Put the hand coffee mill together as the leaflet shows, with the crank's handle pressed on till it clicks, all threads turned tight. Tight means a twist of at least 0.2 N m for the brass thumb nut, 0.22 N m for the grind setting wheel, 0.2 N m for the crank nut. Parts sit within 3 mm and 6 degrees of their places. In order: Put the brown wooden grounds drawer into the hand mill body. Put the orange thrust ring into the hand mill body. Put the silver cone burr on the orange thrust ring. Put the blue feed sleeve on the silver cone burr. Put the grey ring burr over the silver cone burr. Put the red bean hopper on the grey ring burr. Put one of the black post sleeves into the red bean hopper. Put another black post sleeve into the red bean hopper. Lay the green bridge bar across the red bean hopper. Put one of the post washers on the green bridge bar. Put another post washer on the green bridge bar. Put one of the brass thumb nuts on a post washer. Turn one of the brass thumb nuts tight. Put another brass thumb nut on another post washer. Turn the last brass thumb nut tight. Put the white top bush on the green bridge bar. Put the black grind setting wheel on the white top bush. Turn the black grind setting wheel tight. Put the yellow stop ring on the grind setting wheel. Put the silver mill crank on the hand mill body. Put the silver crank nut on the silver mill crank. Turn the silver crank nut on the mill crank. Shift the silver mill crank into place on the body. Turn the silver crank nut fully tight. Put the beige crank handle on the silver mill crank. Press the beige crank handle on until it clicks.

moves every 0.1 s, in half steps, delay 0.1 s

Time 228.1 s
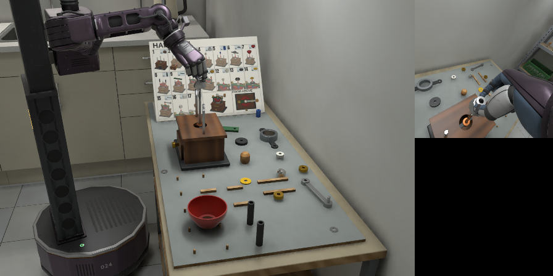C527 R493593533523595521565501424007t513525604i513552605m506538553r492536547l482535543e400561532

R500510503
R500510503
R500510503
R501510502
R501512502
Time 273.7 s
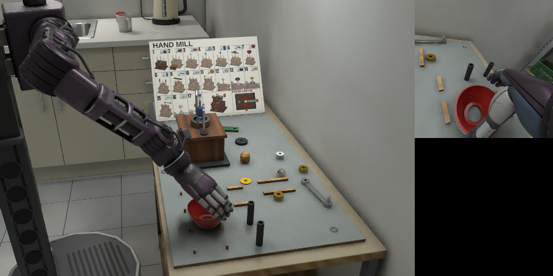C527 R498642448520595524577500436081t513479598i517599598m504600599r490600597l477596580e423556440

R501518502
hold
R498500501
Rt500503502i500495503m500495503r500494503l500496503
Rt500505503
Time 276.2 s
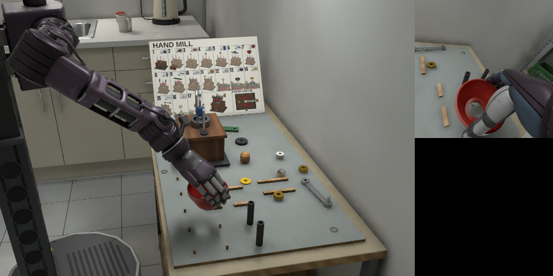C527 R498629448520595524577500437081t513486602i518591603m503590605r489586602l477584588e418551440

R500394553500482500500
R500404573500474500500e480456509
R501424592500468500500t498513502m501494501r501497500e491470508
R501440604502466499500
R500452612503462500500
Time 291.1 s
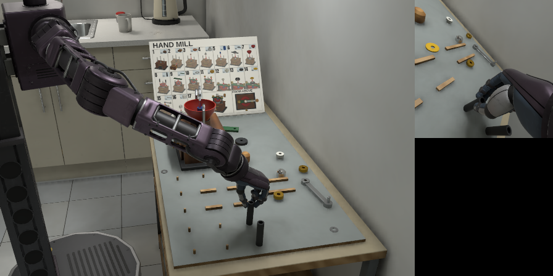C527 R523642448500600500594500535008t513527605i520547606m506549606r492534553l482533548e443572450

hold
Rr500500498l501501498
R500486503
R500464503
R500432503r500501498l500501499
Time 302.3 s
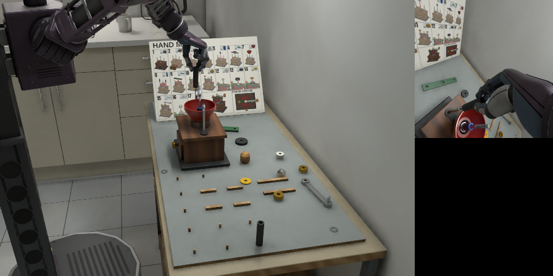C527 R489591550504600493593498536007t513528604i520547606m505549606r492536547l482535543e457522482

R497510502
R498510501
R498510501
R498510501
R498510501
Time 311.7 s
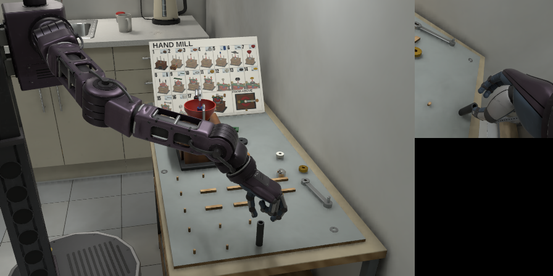C527 R529636429500600500599500484027t512520604i520559606m505559605r492534555l482533550e443578452

R490524500
R492532499
R496528501
R498518504
hold
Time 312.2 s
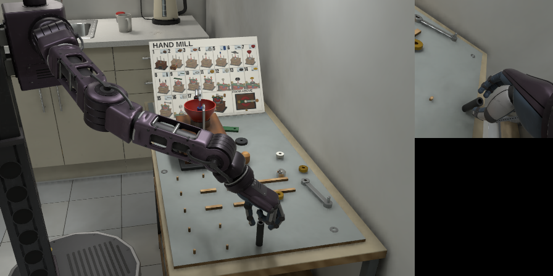C527 R528642429500600501599500484027t512520604i520559606m505559605r492534555l482533550e443581452

hold
Rt500506500i500494500m500496500
hold
Ri500493500m500496500
Rt500504500i500493499m500495500
Rt500504500i500493499
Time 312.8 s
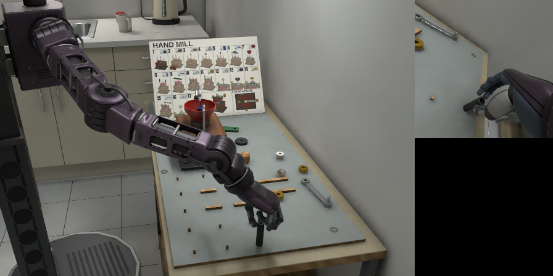C527 R528642429500600500599500484017t513525604i520554606m505556605r492534555l482533550e443582453

Rt500504500i499494500m500495500
Rt500499500i499498500m500495500
Rt500499500i499501500m500495500
Rt501503499i500498499m501500500
Rt501510498i500496499m500500499r500500499l500500499
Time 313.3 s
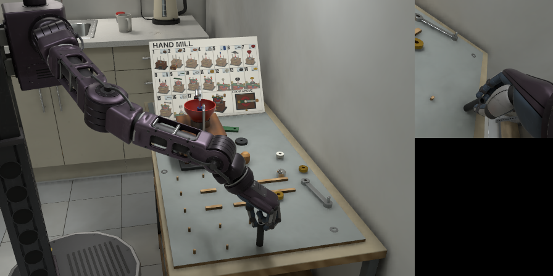C527 R527642429500600500599500484011t512525605i520548606m505549605r492534555l482533550e443582453

Rt501511497i499494499m500499499r500500497l500500498
Rl501500498
Rt501508498m500496498l501500498
Ri499494498r500500498l501500498
Rr500500498l500500498
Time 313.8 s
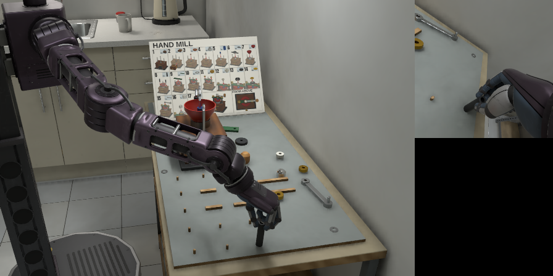C527 R528642429500600500599500484008t512528604i520548606m505550605r492534553l483533548e443582453

Rr500500498l500500498
Rt502509498r500500498l500500498
R497496502t502509497r499500498
R498480501t502510497l500501498
R498462501i498494498r500501498
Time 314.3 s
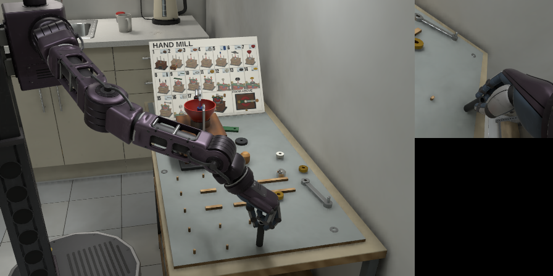C527 R527642429500600500599500484008t512528605i520547606m505550605r492534549l482533545e443581452

R498440501
R497432502i498493497r500501499l500501499
R497440502t502511497r500501499
R498456504
R498476504r500501499
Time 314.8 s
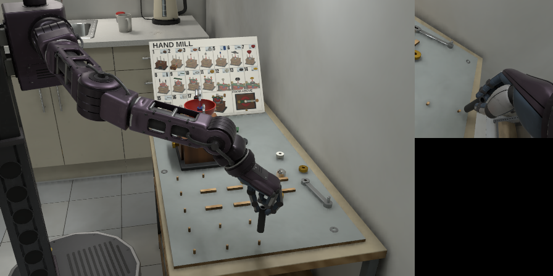C527 R527629429500600500599500484008t512528605i520547606m505550605r492535547l482535543e441572449

hold
hold
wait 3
R497500502
hold
hold
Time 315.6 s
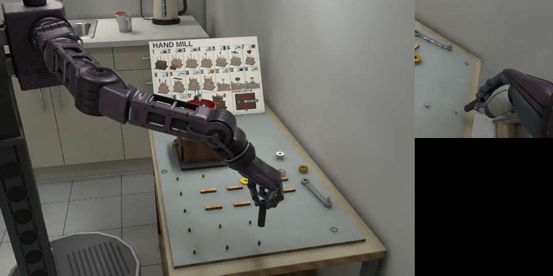C527 R528627429500600500599500484008t512528605i520547606m505550605r492536547l482535543e441571449

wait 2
B501505497
B502514492
B503526487
B505537482
B507546476
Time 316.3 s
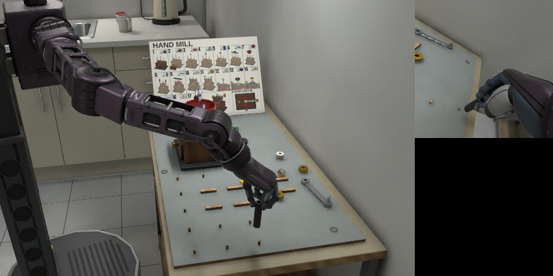C527 R524628430500600501598500482008t512528605i520547606m505550605r492536547l482535543e437571452

B508553472
B509559469
B510565466
B511569464
B510569464
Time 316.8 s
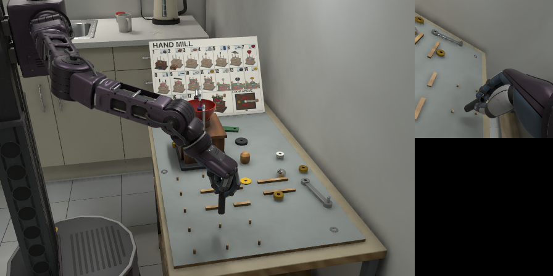C527 R503628442500600501596500472008t512528605i520547606m505550605r492536547l482535543e420571473

B511569464
B511567464
B510565466
B509560469
B508553473
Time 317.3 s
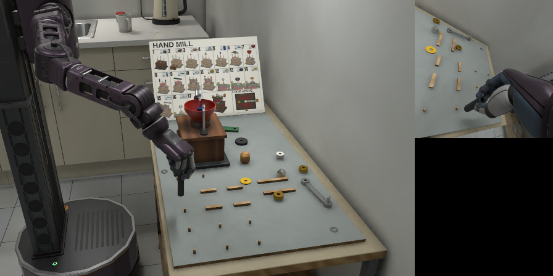C527 R480628460500600500592500460008t512528605i520547606m505550605r492536547l482535543e401571501

B507544476
B505535481
B503526486
B501515493
Rt503511497i498492497
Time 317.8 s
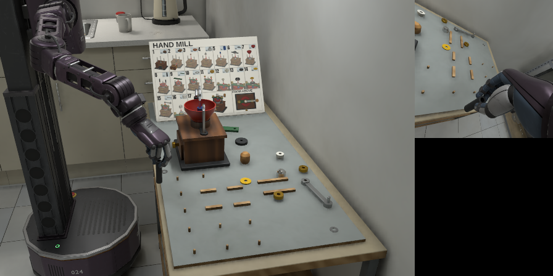C527 R466628473500600500588500453008t512528605i520547606m505550605r492536547l482535543e391572520

hold
hold
hold
hold
hold
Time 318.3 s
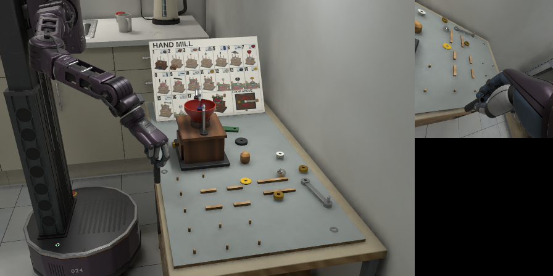C527 R466628473500600501588500452008t513528605i520548606m505550605r492536547l482535543e391571521

hold
hold
R510480522500494500500
R524460542500488500500
R539438563500480500500
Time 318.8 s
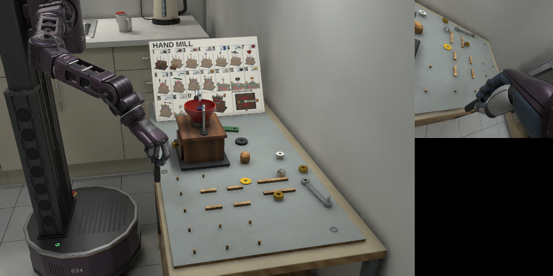C527 R466627474500600501588500453008t513528605i520548606m505550605r492536547l482535543e391570521

R548428576500476500500
R554420584500472500500
R554420584500472500500
R553422583500472500500
R555422583500474500500
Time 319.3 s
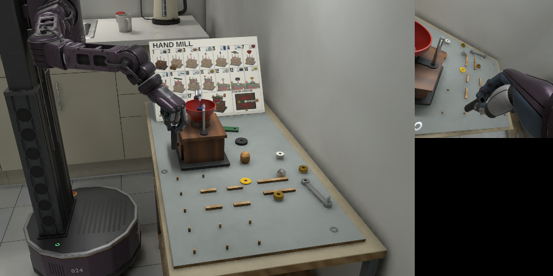C527 R477610492500600500596500471008t513528605i520547606m505550605r492536547l482535543e393569521

R557420585502474499500
R557420585502472499500e564500526
R553420583500472500500e563476524
R548426576500474500500e558464523
R536460558499482498500e537476515
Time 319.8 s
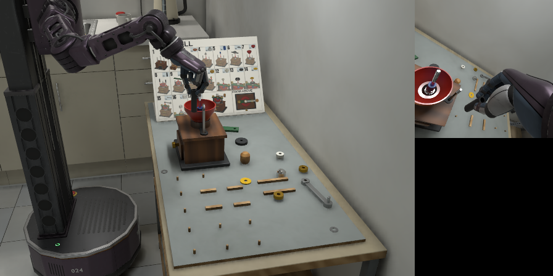C527 R490592511500600500600500493008t513528605i520548606m505550605r492536547l482535543e407572527

R522498536500490497500e513490505
R507516514502496499500
R501508504
hold
hold
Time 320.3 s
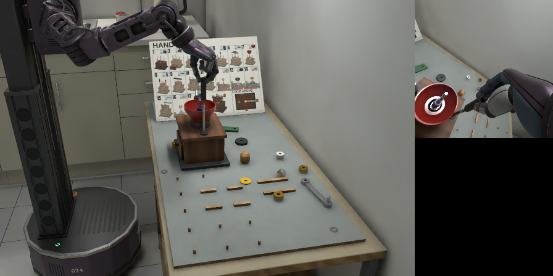C527 R495589519500600501600500502008t513528605i520548606m505550605r492536547l482535543e411569529

Rt501511497i499492497m500498500
R497502500
R496506498502500499500
R494510499503502498500m500496498e487494492
R496510501505502497500
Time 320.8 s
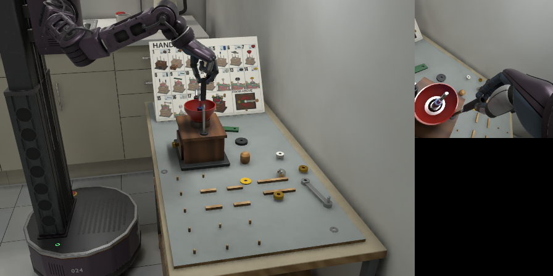C527 R495590519500600501600500502008t512529605i520547606m505550606r492536547l482535543e411569529

R496508501
R498508501
R498508501
R498510501t503510497
R498510501
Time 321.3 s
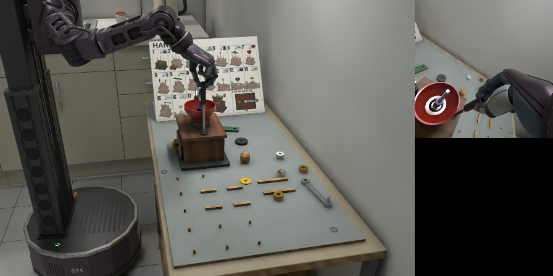C527 R495593518501600503600499501007t512528605i520547606m505550605r492536547l482535543e409569528

R498514501
R498498501
R500496500
hold
hold
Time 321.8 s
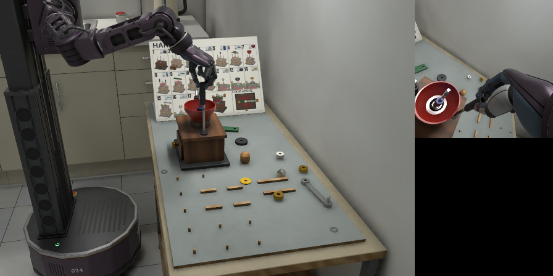C527 R495593518501600503600499501007t512528605i520547605m505550605r492536547l482535543e409569528

hold
hold
hold
R498500504t503511496
hold
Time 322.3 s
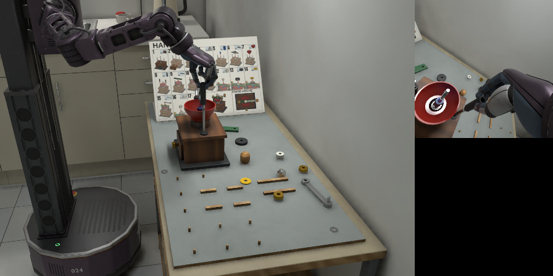C527 R495593518501600503600499501007t512528605i520547605m505550605r492536547l482535543e409569528

hold
R498498501
hold
hold
hold
